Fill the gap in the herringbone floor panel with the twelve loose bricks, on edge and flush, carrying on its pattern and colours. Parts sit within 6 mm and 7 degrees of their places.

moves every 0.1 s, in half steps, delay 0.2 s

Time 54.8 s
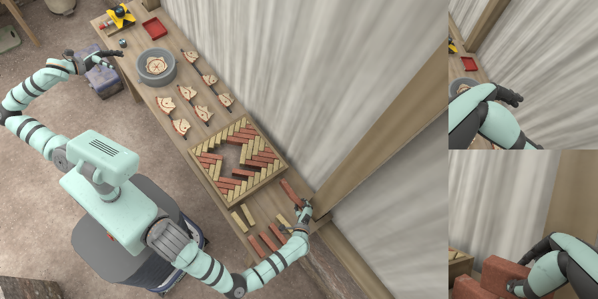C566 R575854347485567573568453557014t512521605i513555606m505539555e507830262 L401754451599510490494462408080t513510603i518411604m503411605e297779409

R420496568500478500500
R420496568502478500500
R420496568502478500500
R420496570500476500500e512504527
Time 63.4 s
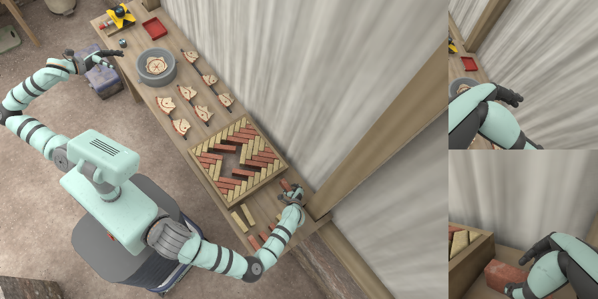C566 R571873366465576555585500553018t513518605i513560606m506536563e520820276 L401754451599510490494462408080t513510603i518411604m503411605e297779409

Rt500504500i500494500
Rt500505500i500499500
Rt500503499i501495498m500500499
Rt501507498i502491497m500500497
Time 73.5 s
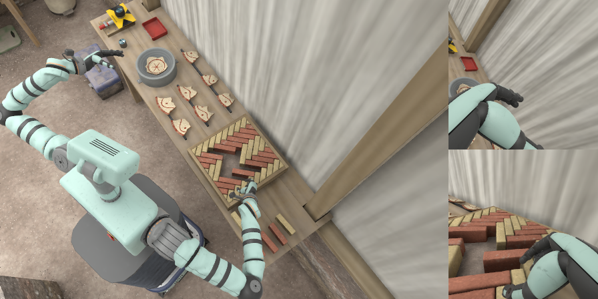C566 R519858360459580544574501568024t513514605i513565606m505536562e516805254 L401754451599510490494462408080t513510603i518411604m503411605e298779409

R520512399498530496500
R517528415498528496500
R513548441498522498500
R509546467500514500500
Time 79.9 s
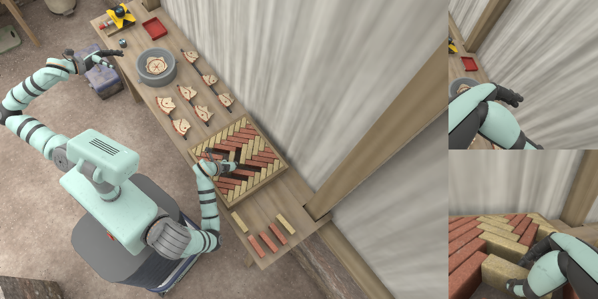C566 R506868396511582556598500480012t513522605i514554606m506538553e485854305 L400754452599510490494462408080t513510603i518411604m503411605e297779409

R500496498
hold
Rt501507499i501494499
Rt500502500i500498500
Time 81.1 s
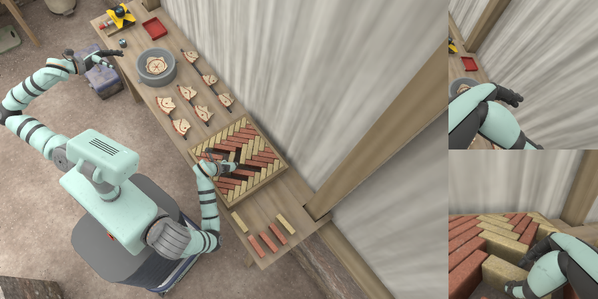C566 R506868396511582556598500480019t514517605i512559606m506537553e485854305 L400754452599510490494462408080t513510603i518411604m503411605e298779409

R500498498m499500505
hold
R500496498m500500503
R500484498
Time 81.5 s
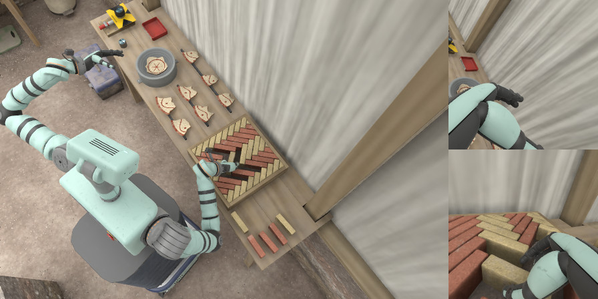C566 R506868396511582556598500480025t513513605i512565606m505537560e485854305 L400754452599510490494462408080t513510603i518411604m503411605e298779409

R502470494m500500501
R514460475500492500500e517494483
R530458454500482500500e542486451
R550470430500474500500e565472409
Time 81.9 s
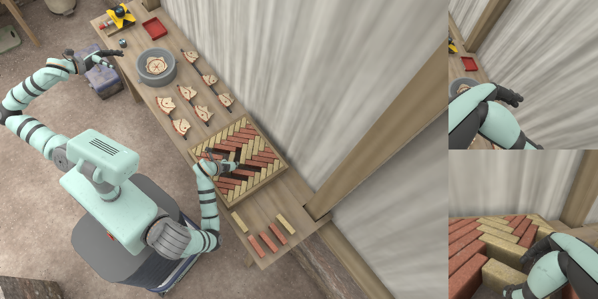C566 R506864395511582556598500481025t513513605i512565606m505537562e486854304 L400754452599510490494462408080t513510603i518411604m503411605e298779409

R559486412502468500500e578450372
R552494400502466500500e574428349
R538496393500464500500
R523496391500464500500
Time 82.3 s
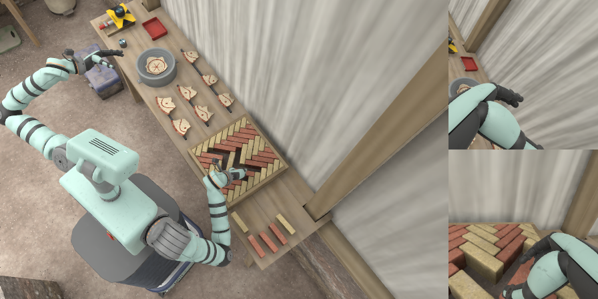C566 R515859382501582557600500498025t513513605i512565606m505537562e497848287 L400754452599510490494462408080t513510603i518411604m503411605e298779409

R509496390500464500500
R497498389500464502500
R488498391500464502500
R484504394500464500500
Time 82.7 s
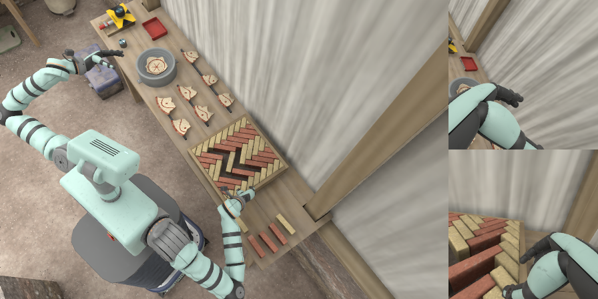C566 R520859358486582555597500525025t513513605i513565606m505537562e505825253 L401754451599510490494462408080t513510603i518411604m503411605e298779409

R482516400500466500500
R484538423502472502500
R490552449502480502500
R498536474500490500500
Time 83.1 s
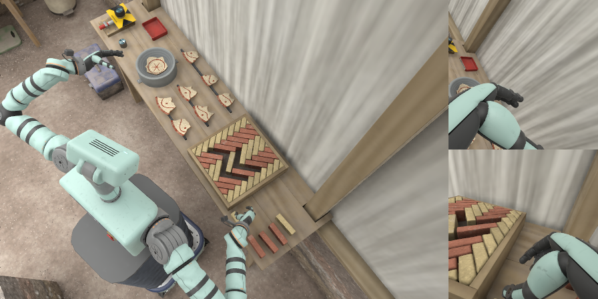C566 R516861333470582548585500553025t513513605i513565606m505537562e499794233 L400754451599510490494462408080t513510603i518411604m503411605e298779409

R501512492
hold
hold
hold
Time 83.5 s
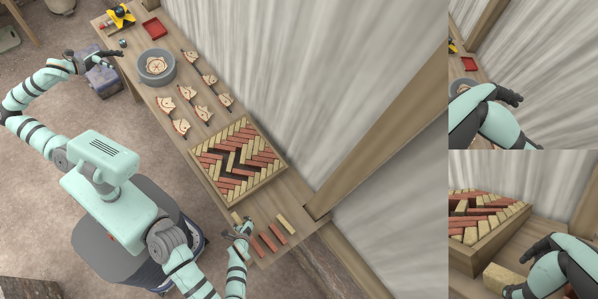C566 R515868328467582547581500558025t513513605i513565606m505537562e499794233 L401754451599510490494462408080t513510603i518411604m503411605e298779409

hold
hold
R500498502
hold
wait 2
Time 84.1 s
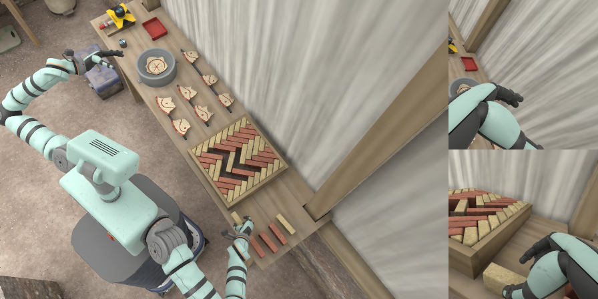C566 R515868328467582547581500558025t513513605i513565606m505537562e499794233 L401754451599510490494462408080t513510603i518411604m503411605e298779409

R500510500500498502500t500506499i500493499
R500520500500496502500
R502522500i500493500
R500518500t500504500i500495500
R498510500i500495500
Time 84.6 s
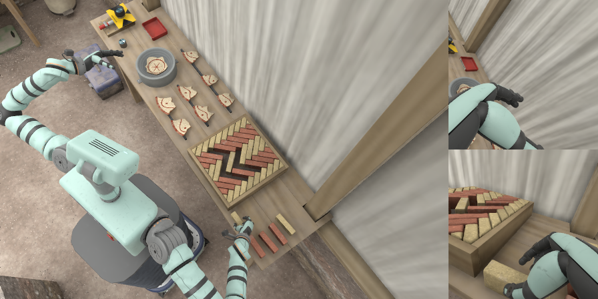C566 R515871328465582546581501559019t513517604i513560605m505537562e500796234 L400754451599510490494462408080t513510603i518411604m503411605e298779409

Rt500503501i500494500
Rt500504500i500497500
Rt500502500i500500499
Rt500504499i501495499
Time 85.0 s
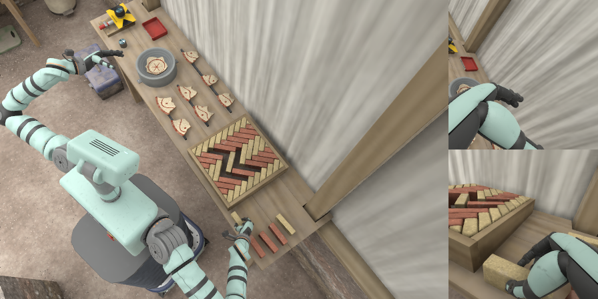C566 R515873329465582546580501560013t513521605i513556606m505537562e500798234 L401754451599510490494462408080t513510603i518411604m503411605e298779409

Rt500507498i501490497m500500497
hold
Rt500508498i501490497
Rm500500497
R500492500t501509498
R502466498m500500497
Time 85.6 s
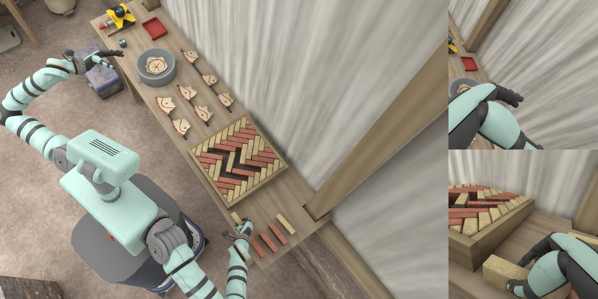C566 R515873329465582546580501560011t513522604i513554605m505537559e500798234 L401754451599510490494462408080t513510603i518411604m503411605e298779409

R502436500
R503414512500506500500i501492498m500500497e508436499 Le500500500
R510406529502512500500e510444505
R522430558502520500500e528496522
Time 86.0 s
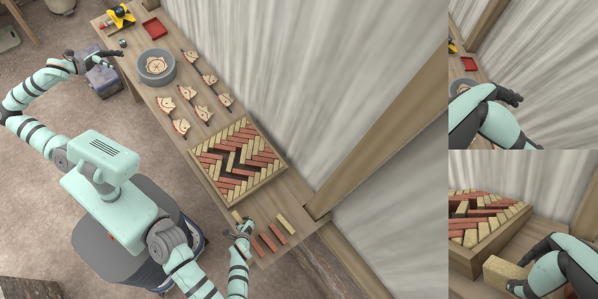C566 R516862329466582546581501558011t512522604i513554605m505537556e501788234 L401754451599510490494462408080t513510603i518411604m503411605e298779409

R534464583500528500500i501491498m500501498e541554541
R543484596500532500500e547594560
R542492602502532500500e544610576
R538496603502530498500
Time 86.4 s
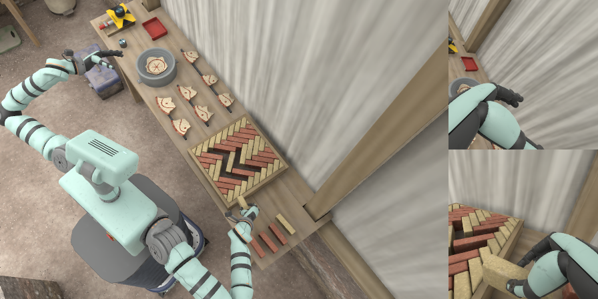C566 R523852346475582552591501541012t512522604i513554605m505538553e509796242 L400754451599510490494462408080t513510603i518411604m503411605e297779409

R532496605500530498500
R522498608500530500500
R510496609500530500500
R492496608500530498500
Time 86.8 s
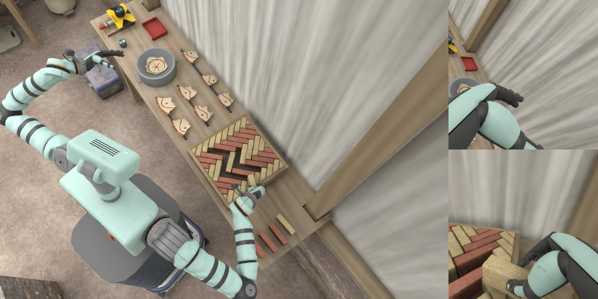C566 R531852369488582557598501520012t512522604i513554606m505538553e515820265 L401754451599510490494462408080t513510603i518411604m503411605e297779409

R470496604500530498500e481572645
R441498592500532500500e459568639
R422500574500530500500e434568627
R423506558502524498500e414566604
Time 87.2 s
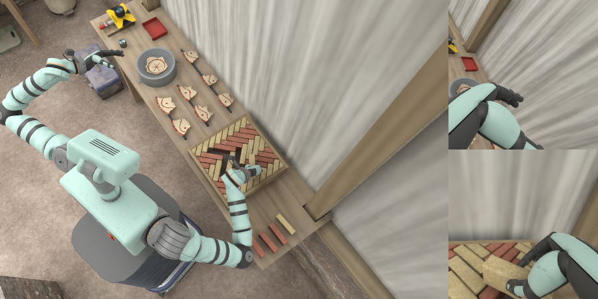C566 R528852389500582558600500499012t512522604i513554606m505538553e514833288 L401754452599510490494462408080t513510603i518411604m503411605e297779409

R434514543500518498500e410556577
R462510523500510500500e441530542
R488502505e479508512
Re498500500
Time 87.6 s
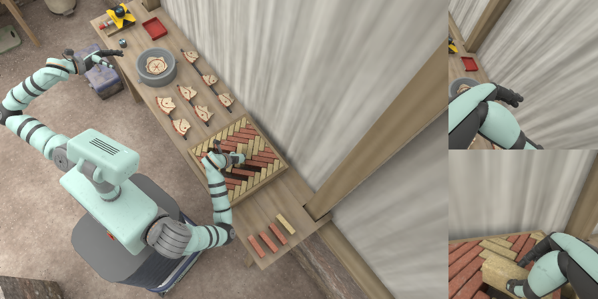C566 R513855402510582557598500482012t512522604i513554606m505538553e495848313 L400754452599510490494462408080t513510603i518411604m503411605e297779409

hold
hold
hold
hold
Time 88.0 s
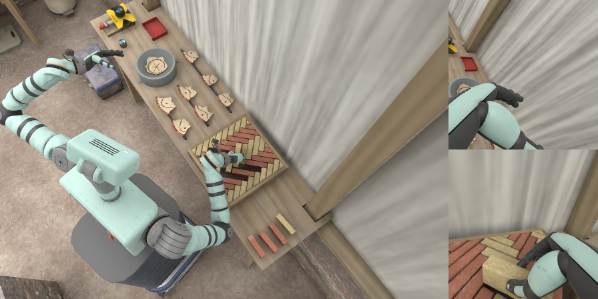C566 R513855402510582557598500482012t512522604i513554606m505538553e495848312 L401754452599510490494462408080t513510603i518411604m503411605e297779409

R498496496
R500496494
hold
hold
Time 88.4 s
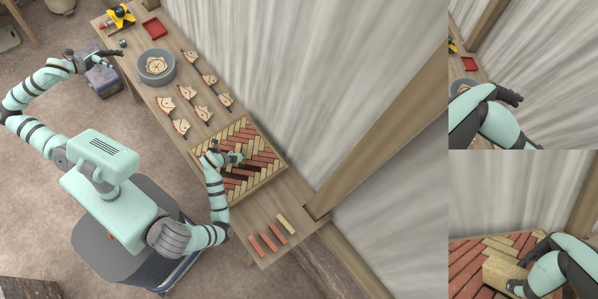C566 R513855402510582557598500483012t512522604i513554606m505538553e495848312 L400754452599510490494462408080t513510603i518411604m503411605e297779409

hold
R502498498500502502500
R504502496498504502500
R502510496
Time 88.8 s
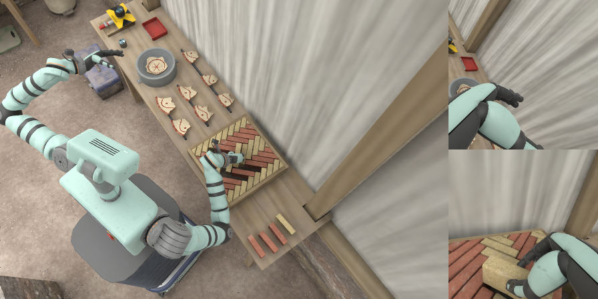C566 R513855401510582557598500482012t512522604i513554606m505538553e495848312 L401754452599510490494462408080t513510603i518411604m503411605e297779409

R500514496
R500508496
hold
hold
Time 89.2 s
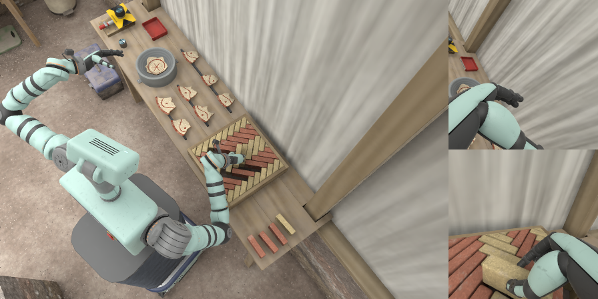C566 R514858401510582556598501481012t512522604i513554606m505538553e494848312 L400754452599510490494462408080t513510603i518411604m503411605e297779409

hold
R500506498
R500516498498500502500
R500518498t502509498
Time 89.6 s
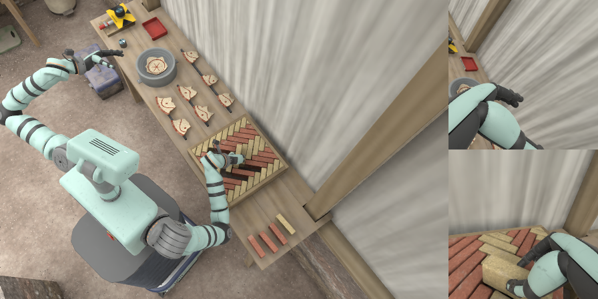C566 R514859401510582556598501481012t512522604i513554606m505538553e494848312 L400754452599510490494462408080t513510603i518411604m503411605e297779409

R500516498
R500514496
R498512496
hold
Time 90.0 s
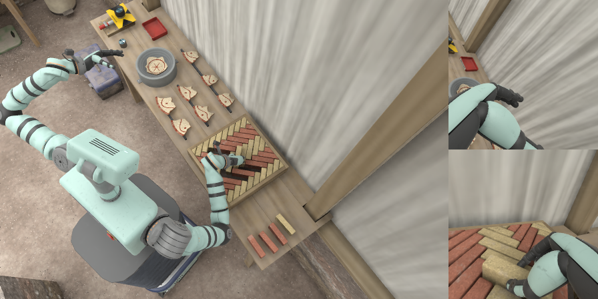C566 R514863401510583555598501481012t513522604i513554606m505538553e494849311 L400754452599510490494462408080t513510603i518411604m503411605e297779409

R500498498
hold
hold
Rt501506499i501494499
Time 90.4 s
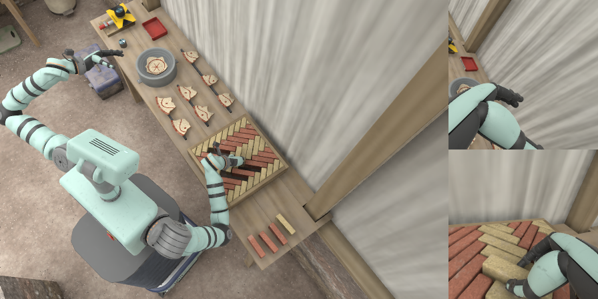C566 R514865401510583555598501481012t513522604i513554606m505538553e494849310 L400754452599510490494462408080t513510603i518411604m503411605e297779409

Rt500502500i500498500
Rt500499500i500501500
Rt500499500
Rt500498500i500502500
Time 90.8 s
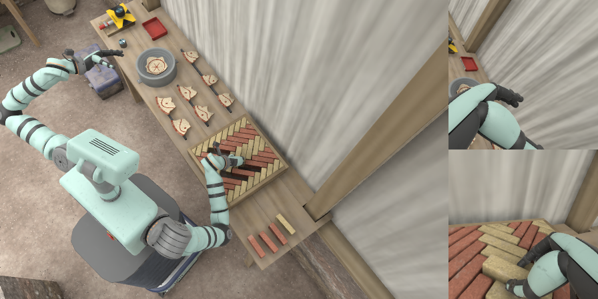C566 R514865401510583555598501481013t513521605i512555606m505538553e494849310 L400754452599510490494462408080t513510603i518411604m503411605e297779409

Rt500495500i500506500m500500502
Rt500492500i500509500m500501503
Rt500495500m500500505
Rm500500505
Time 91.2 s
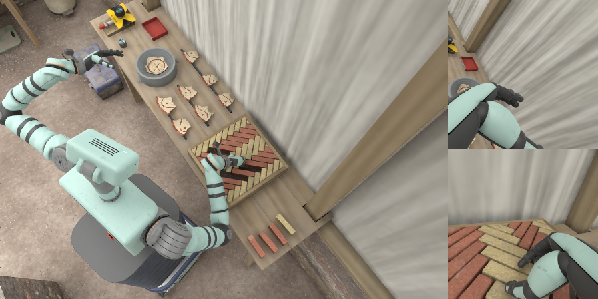C566 R514864401510583555598501481018t513518605i512559606m505538554e494849310 L400754452599510490494462408080t513510603i518411604m503411605e297779409

Rm500500504
Rm500499504
Rm500499503
R502496494500498500500
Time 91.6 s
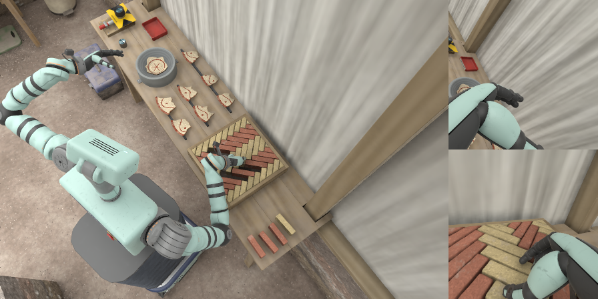C566 R514864401510583555598501481025t513514605i513564606m505538560e494849310 L400754452599510490494462408080t513510603i518411604m503411605e297779409

R509482483502494500500
R517468467502492500500m500500501
R531470442502486500500
R542480421502478500500
R547490409502476500500e558454378
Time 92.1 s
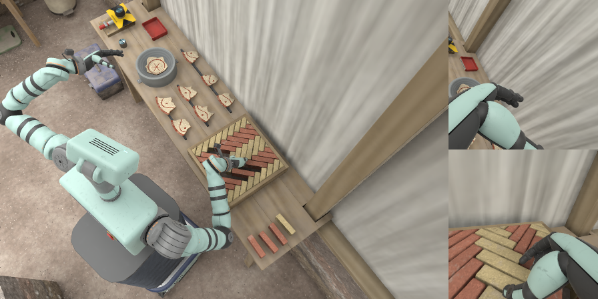C566 R515861398508583556599501484024t513514605i513565606m505537562e496848306 L400754452599510490494462408080t513510603i518411604m503411605e297779409

R547496407502476500500e554438372
R547496407502476500500e540426373
R547496409500476500500e528416378
R545498409502476500500e519404385
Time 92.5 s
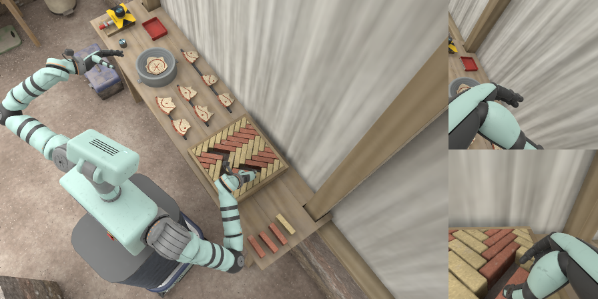C566 R525859380498582558600501501024t513514605i513565606m505537562e507839281 L401754451599510490494462408080t513510603i518411604m503411605e297779409

R545498409502476500500
R547496409502474500500
R547496409502474500500
R545498411502476500500
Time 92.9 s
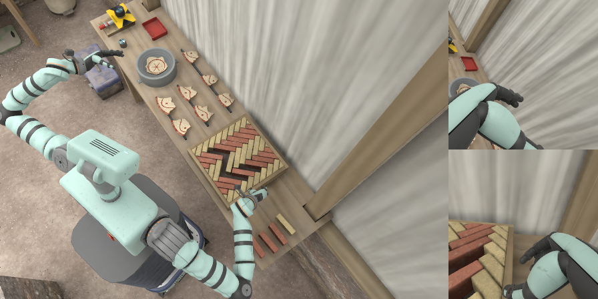C566 R535859360488581557598501520024t513514605i513565606m505537562e511819256 L401754451599510490494462408080t513510603i518411604m503411605e298779409

R545498413502476500500
R545498413504476500500
R545498415504476500500
R547504415502476500500
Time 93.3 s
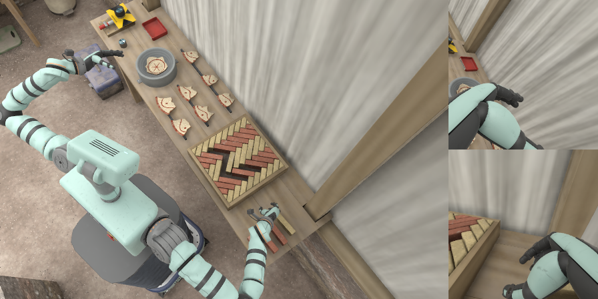C566 R546859337476581554591501540024t513514605i513565606m505537562e512786244 L401754451599510490494462408080t513510603i518411604m503411605e298779409

R547514417502478500500
R533534436502482500500
R515550461500488502500
R505534482500494502500
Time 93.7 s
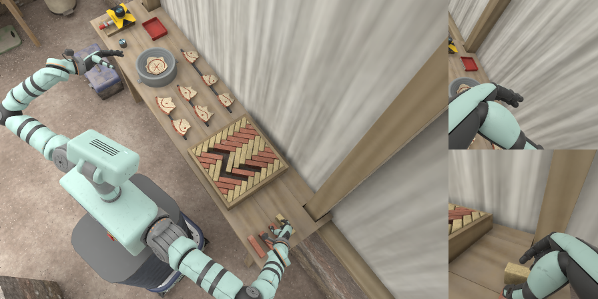C566 R555861321468580551584499554024t513514605i513565606m505537562e515774250 L401754452599510490494462408080t513510603i518411604m503411605e298779409

hold
hold
hold
hold
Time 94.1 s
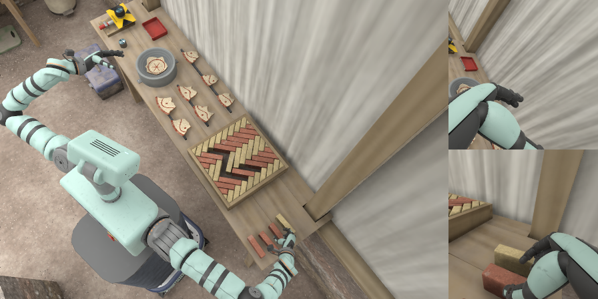C566 R557868316464579549581500559024t513514605i513565606m505537562e516781250 L401754451599510490494462408080t513510603i518411604m503411605e298779409

hold
R498498500
hold
hold
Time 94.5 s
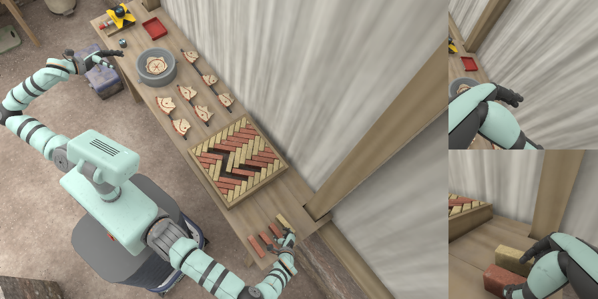C566 R557868316464579549581500559024t513514605i513565606m505537562e516781250 L401754451599510490494462408080t513510603i518411604m503411605e298779409

hold
R498508500t500505500i500493500
R498520500
R498522500t500505500i500493500
R498516500t500505500i500493500
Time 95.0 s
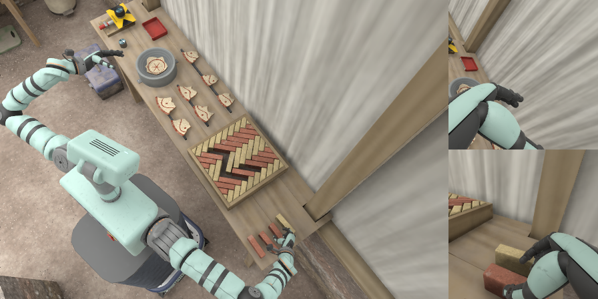C566 R557869316464579549581500559023t513515605i513564606m505537562e516782250 L401754451599510490494462408080t513510603i518411604m503411605e298779409

R498508500t500504500i500493500
Rt500504500i501493500
Ri500498499
Rt500504499i501493498m500500499
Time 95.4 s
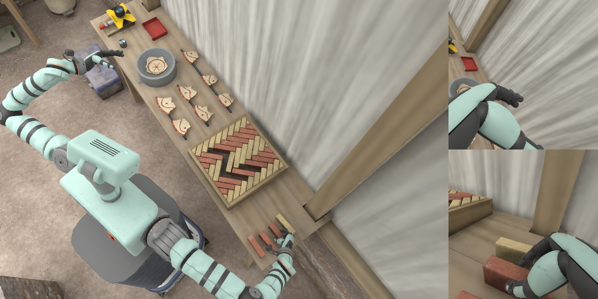C566 R557873316464579549581500559013t513521605i513556606m505537562e516786250 L401754451599510490494462408080t513510603i518411604m503411605e298779409

Rt500509498i501489497m500500497
Rt501509498
Rm500500497
Rm500500497
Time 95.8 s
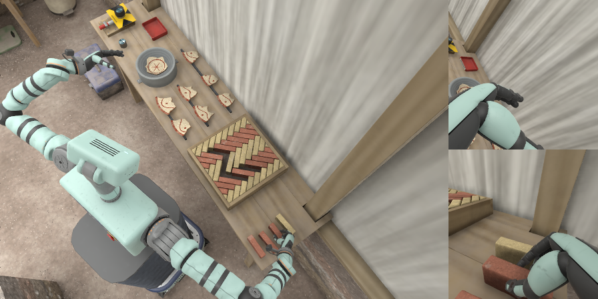C566 R557873316464579549581500559012t513521605i513554606m505537561e516786250 L401754451599510490494462408080t513510603i518411604m503411605e298779409

hold
R498492498m500500497
R498468498
R498440502500498500500
R493416508500496500500m500500498
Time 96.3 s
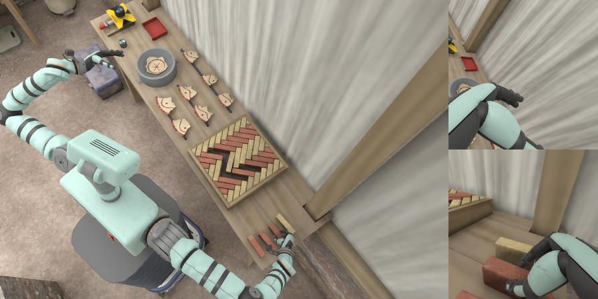C566 R557871316464579549581500559012t513521605i513553606m505537556e516784249 L401754451599510490494462408080t513510603i518411604m503411605e298779409

R484406519500492500500
R466426546500486500500
R450456570500482500500m500500498
R443478582502480500500
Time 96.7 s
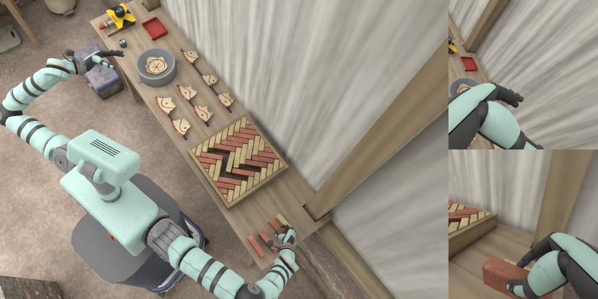C566 R555856319462580547578500562012t513521605i513553606m505537555e515771251 L401754451599510490494462408080t513510603i518411604m503411605e298779409

R441490586502480500500
R441496586500480500500
R439496586500480500500
R439494588502480500500
